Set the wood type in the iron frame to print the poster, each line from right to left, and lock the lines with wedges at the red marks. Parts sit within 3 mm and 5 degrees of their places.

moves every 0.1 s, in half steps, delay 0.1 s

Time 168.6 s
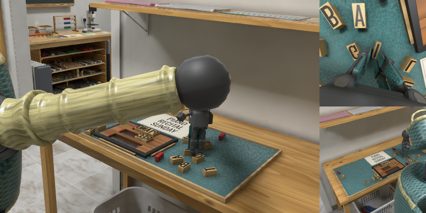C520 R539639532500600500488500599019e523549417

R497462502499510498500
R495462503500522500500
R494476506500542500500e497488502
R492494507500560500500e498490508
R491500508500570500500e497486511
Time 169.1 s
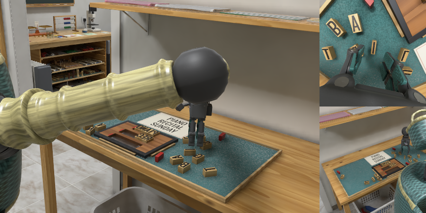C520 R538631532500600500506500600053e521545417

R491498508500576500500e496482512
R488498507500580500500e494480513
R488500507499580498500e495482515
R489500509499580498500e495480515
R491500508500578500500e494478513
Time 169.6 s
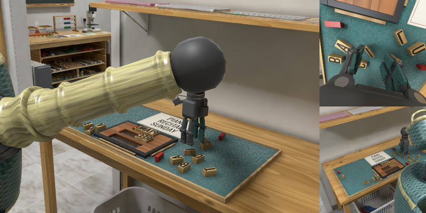C520 R535631535500600500575500566053e520540420

R491498508500574500500e494480513
R490498506500564500500e494482513
R493502504500546500500e496488509
R497504502500528500500e499494505
R498504501500512500500
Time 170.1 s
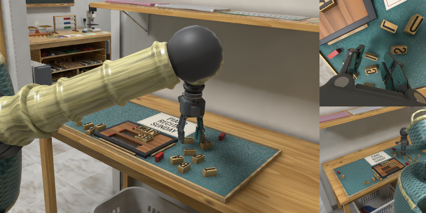C520 R533632536500600500599500515053e518535423

hold
hold
R498502501
R499514505499500498500
R500526507499502498500
R499528505
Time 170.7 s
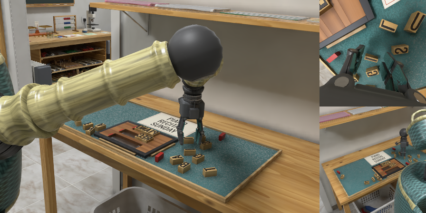C520 R533634537500600500599500512053e519535425

R500524500
R500520500
R498516501e504512500
R498508501
hold
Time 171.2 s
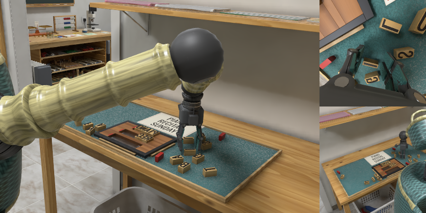C520 R533640537500600500599500512053e520537427

hold
R498498501500500500479
hold
hold
hold
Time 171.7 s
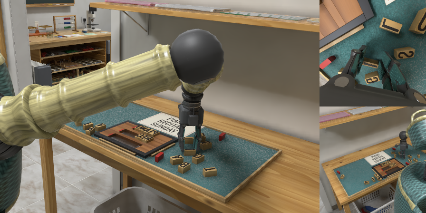C520 R533640537500600500599500512041e520537427

hold
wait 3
R500478500
R498458501
R491448505500496500500
R481454511501492502500
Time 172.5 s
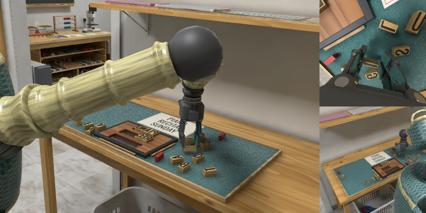C520 R533634537500600500599500512041e519535426

R460464522499484503500e497488511
R438476533498476504500e500490528
R417488545499468505500e499488545
R404496550498462508500e499488557
R401498552497460507500e500488566
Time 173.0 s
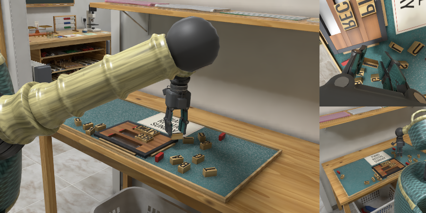C520 R517627546497600499594503533041e518531431

R401500552497460507500e498490571
R401502552497460507500e496490575
R401502552497462507500e494492576
R407508547497464507500e493496579
R418514542497466507500e495502573
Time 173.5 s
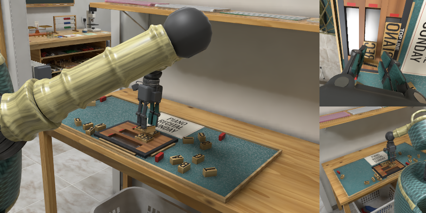C520 R490628559494600493576509565041e516528451

R441518530499476505500e496506556
R465518519499486503500e498506536
R484510508
hold
R500498500
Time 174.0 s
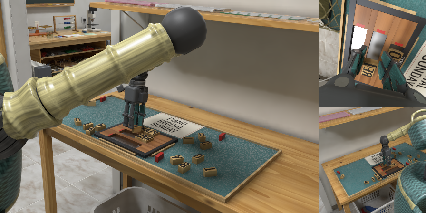C520 R479631565492599491564512576041e515528464

hold
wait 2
R500512500
R499524498
R500526500
R500520500
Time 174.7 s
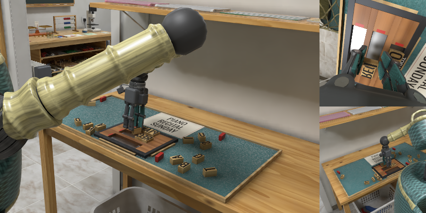C520 R479634565492599491564512576041e516529465

R502512503
R503506505501500497500
R501506502508498493500
R499510498514498489500e500496481
R501512495514500489500
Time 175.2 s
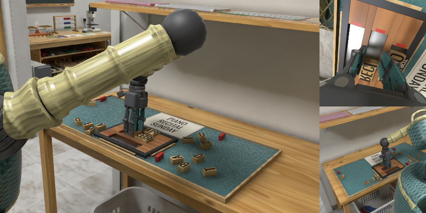C520 R479637565495600492564509576041e515529466

R503512493508500493500
R502506496503500498500
R501502497502500499500
hold
hold
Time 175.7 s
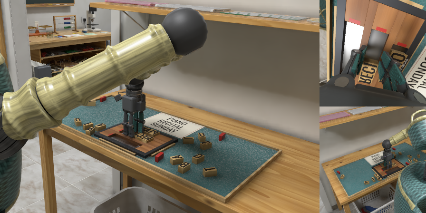C520 R479639564500600500564500577041e516529463

R500500500500500500500
hold
hold
hold
R500500500
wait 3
R500500500500500500510
R500500500500500500506
hold
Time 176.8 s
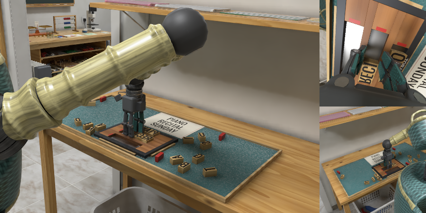C520 R479639564500600500565500576050e516529463

hold
hold
R500488500
R500472500499500498505
R504464495499506498500
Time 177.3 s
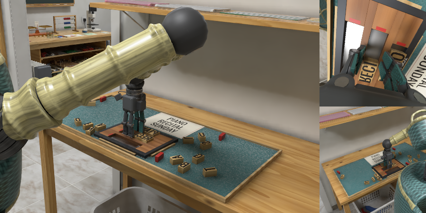C520 R479638564500600500565500576047e515528462

R508464490500514500500
R520474479500532500500e498488466
R532488464500554500500e499490456
R543498455500568500500e497490448
R549500450500576500500e495488445
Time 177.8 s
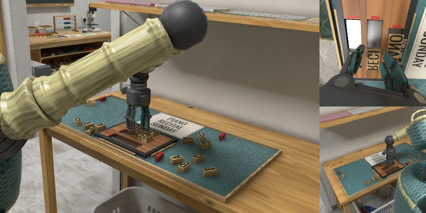C520 R485631558500600500585500553052e514524454

R553498448499580498500e494488443
R550498447499580498500e492488444
R550500447500580500500e490488445
R550498447500580500500e489488446
R550498447499580498500e488490449
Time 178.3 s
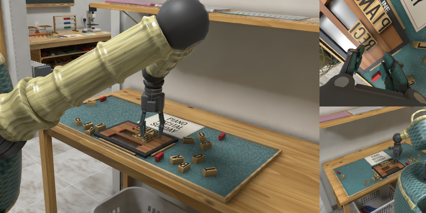C520 R499631544500600500598500481052e513521438

R550500447499580498500e487490452
R551500449499580498500e487490452
R551498449499582498500e487490454
R550498447497580499500e483488456
R550498447497580499500e483488459
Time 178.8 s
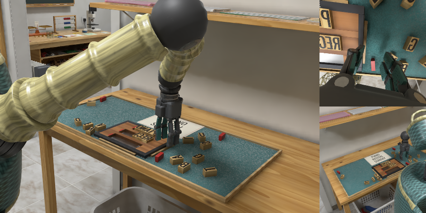C520 R513631529500600500557500418052e509519424

R550500447499580498500e484488461
R553500448499580498500e483486464
R551498449499580498500e480486467
R550498447499582498500e480486470
R550498447499580498500e480484475
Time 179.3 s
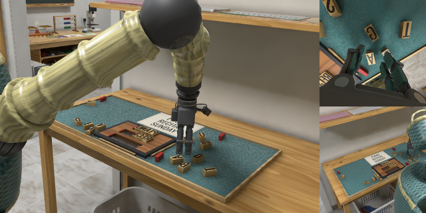C520 R527631515500600500485500401052e505516413

R550498447499580498500e479482480
R551500449499580498500e479480485
R551498449499580498500e480480491
R547498451497576499500e481478495
R542500454499572498500e483480499
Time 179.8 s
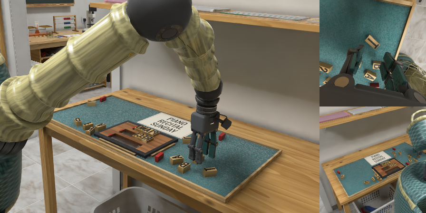C520 R541631500500600500421500439052e499512406

R534500463499556498500
R522502475500536500500
R512504488500520500500
hold
hold
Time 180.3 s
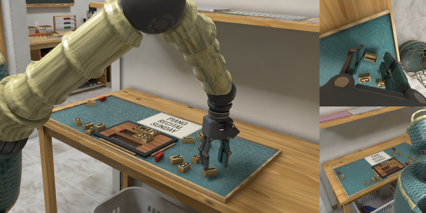C520 R548632493500600501404500473052e497509406

hold
hold
R499514503497498499500
R499526505e514508515
R499530505e513512511
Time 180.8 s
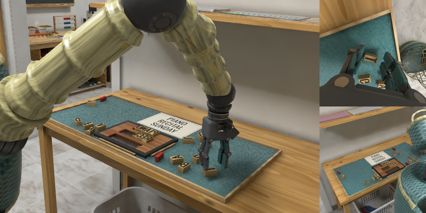C520 R548634493500600499404500472052e497508408

R498526501e511510507
R497520499
R499514503
R500508500
R500502500
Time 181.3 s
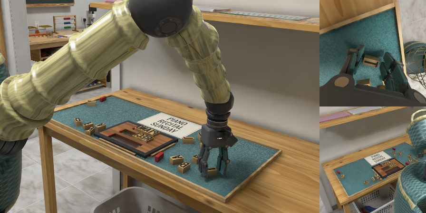C520 R548640494500600499404500472052e500511410

hold
R498498501500500500479
hold
hold
hold
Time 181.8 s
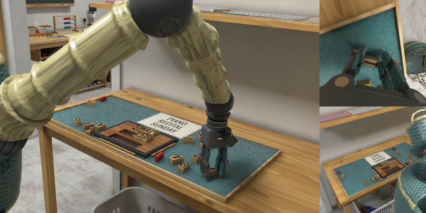C520 R548640494500600499404500472041e500511410

hold
hold
R498478501
R498458501500498500500e484488484
R496448505500494500500e483490480
R492452510500488500500e487492482
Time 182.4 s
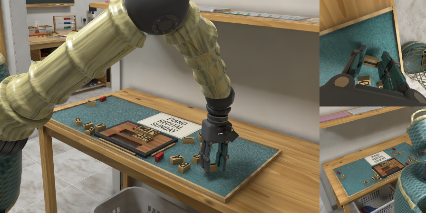C520 R548634494500600500404500471041e498509409

R485464521502470499500e493498488
R476476533502452499500e503506493
R467488543502438499500e512514500
R461496551502428499500e519520505
R458500555502426499500e521524508
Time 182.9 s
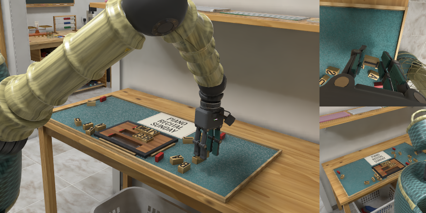C520 R542627502501600501424501435041e497510406

R458500555502424499500e522524510
R457500556503424501500e523524514
R455500557503424501500e522522517
R452500557503426501500e522522522
R452500557504426502500e523520523
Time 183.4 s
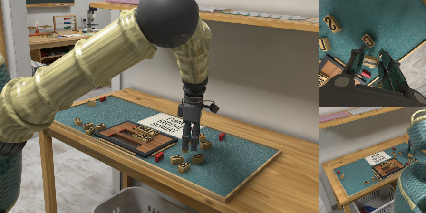C520 R530627517501600503485503401041e503515410

R452500557504424502500e522518529
R451500558504424502500e522518533
R448500557504424502500e522518536
R448500557504424502500e519516540
R447500555504424502500e518516545
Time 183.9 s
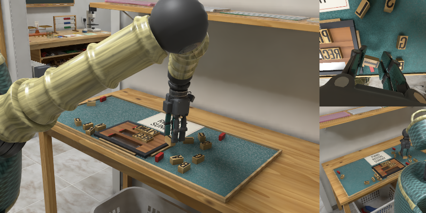C520 R517627532497600504554505416041e509520420

R445500556502426503500e519516547
R444500554502426503500e517514552
R445500552502424503500e514514555
R442500551502424503500e513514557
R442500551500424504500e513514560
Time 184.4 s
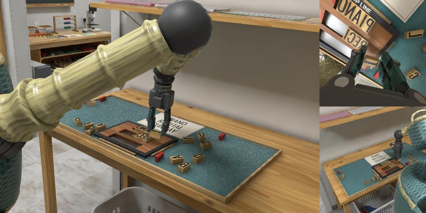C520 R502627547493600502596508472041e513523434

R442500551500424504500e510514564
R443500548500426504500e506514564
R443500546500426504500e504512565
R442500544499424503500e503512568
R445508540499430503500e502516566
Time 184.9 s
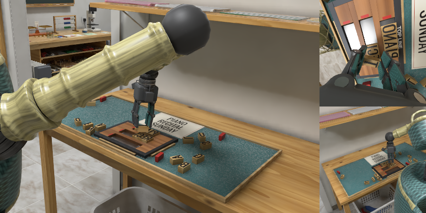C520 R488627559490599496593510535041e515526452

R452516536499438503500e500518563
R466518525499454503500
R479516515501472502500
R490508506501488502500
R497504502
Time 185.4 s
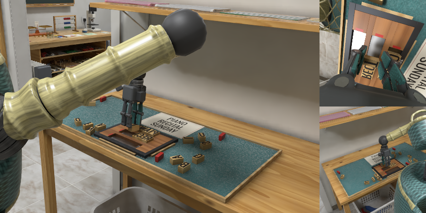C520 R476631567492599491564512576041e515530466

R500500500500500500500
R500500500
hold
R500510500503500501500
R501518497504502502500
R501522497
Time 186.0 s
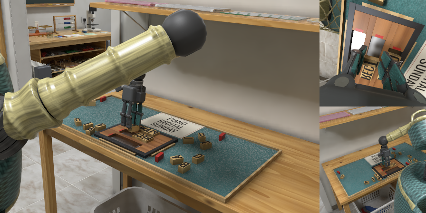C520 R476632567492599491564512576041e516531466

R501518502
R503510505502500499500
R503504505503500498500
R500506500508500493500e502500492
R500510496513500487500
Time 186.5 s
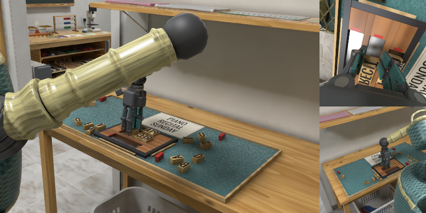C520 R477636568491599493564511576041e517532467

R501512495513500490500
R503510493508500493500
R501508495
R499502498502500499500
hold
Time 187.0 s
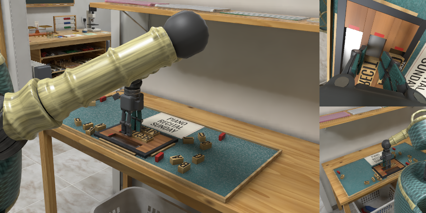C520 R477639566499600502565499576041e517531463

hold
hold
R500500500500500500510
R500500500500500500507
hold
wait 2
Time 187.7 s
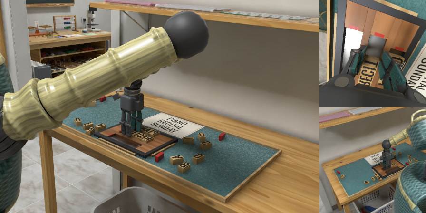C520 R477639566499600502565499576048e517531463

hold
R500498500
R500482500
R500468500500500500504
R502462496499508498500
R508468490499520498500e495486480
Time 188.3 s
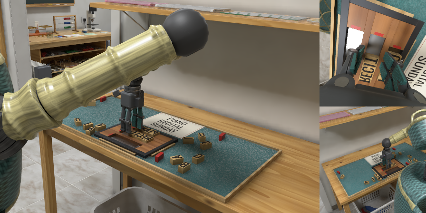C520 R477634566499600502565499576052e516529462

R516482481500540500500e499490471
R525494468498558501500e497486464
R530498464500568500500e494482462
R531500463500574500500e491480458
R533500462499578498500e491480461
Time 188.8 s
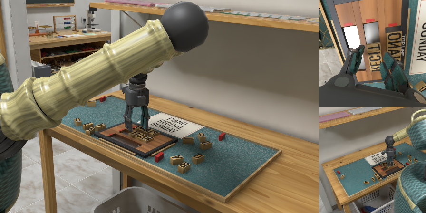C520 R483631559500600502593499537052e515525454

R534500459497578499500e489480462
R532500460497576499500e489480462
R533498462499576498500e489480462
R533498462499578498500e487480463
R533498462500578500500e486480464
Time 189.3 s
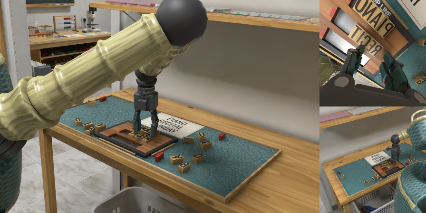C520 R492631548501600501594499466052e512520443

R532498460500578500500e486480464
R532498460499576498500e486480469
R533500462499576498500e485482472
R533500462500578500500e483482471
R532498460500578500500e481480472
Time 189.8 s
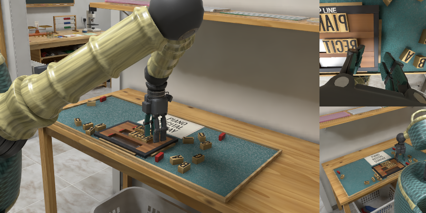C520 R502631537501600501547500412052e508515433

R532498460498578501500e480480475
R533500462497576499500e482480478
R533500462499576498500e480480479
R532498460499578498500e478476478
R532498460500578500500e477476481
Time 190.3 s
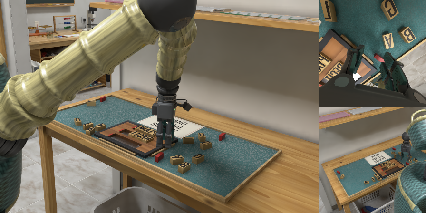C520 R511631526500600500475500403052e503510426

R533498462500576500500e477476486
R533498462499576498500e477474488
R530498464499572498500e477476493
R527498467499564498500e477478497
R521502476500546500500
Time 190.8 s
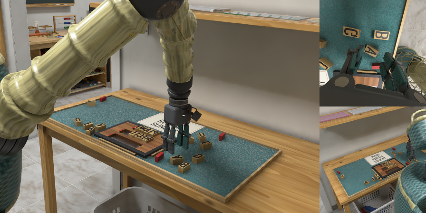C520 R520631516500600500418500442052e497504421

R512506486500528500500
R504506495499512498500
R500502500
hold
R500498500500500500500
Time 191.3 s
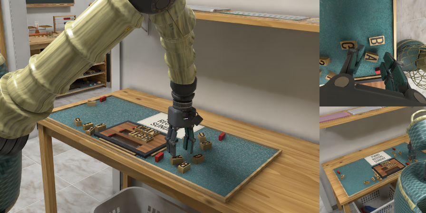C520 R522632513500600500409500458052e495501422

R500502500
R497512502
R495524503
R498528504e516512511
R499526503501500502500e516514507
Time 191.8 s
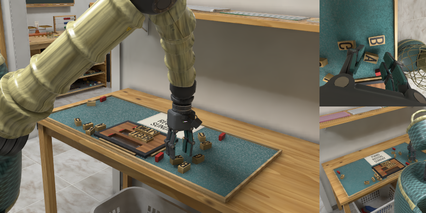C520 R522635513500600500409500458052e496502423

R500520500e509508507
R499516498e504506507
Re502502503
hold
hold
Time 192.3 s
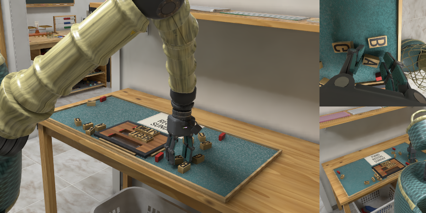C520 R522640513499600500409500458052e498504425

R498500501500500500479
hold
hold
hold
hold
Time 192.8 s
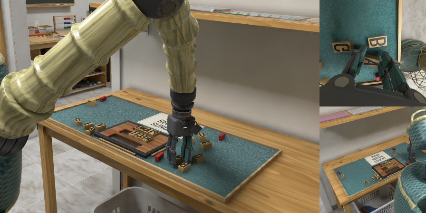C520 R522640513499600500409500458041e498504425

hold
R500478500e493494488
R501456502e485488479
R498448504499494498500e484488477
R493454509499486498500e487492482
R488466519499470498500e497500488
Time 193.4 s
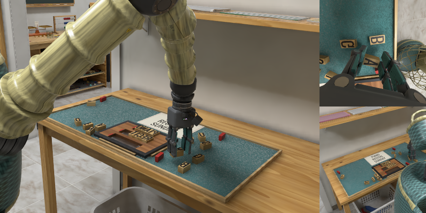C520 R521631514500600500410500455041e496502422

R482478529500450500500e510512494
R476490538502434499500e519522500
R473496544502426499500e526528505
R469500546503422501500e529530510
R470500548503422501500e529530513
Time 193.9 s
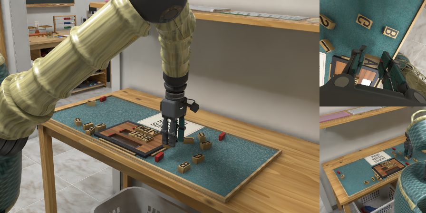C520 R516627523501600501447502415041e498505421

R469500549504422500500e528530516
R466500548504420500500e527530519
R465500547504420502500e525528522
R466500548504422502500e525528527
R464500549504422502500e525528530
